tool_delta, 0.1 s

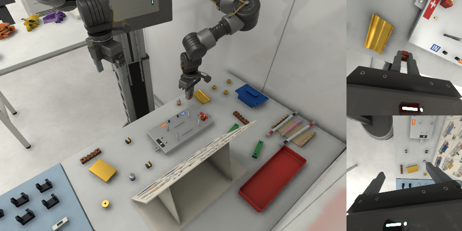R -215 444 607, 0 100 0, 80 0 -60, 110. L 62 738 817, 0 100 0, -65 0 -76, 16. Base. Camera 797, -2 73 68, 100 2 0

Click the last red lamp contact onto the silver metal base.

R500500500 L539521493500500509484 B500500500
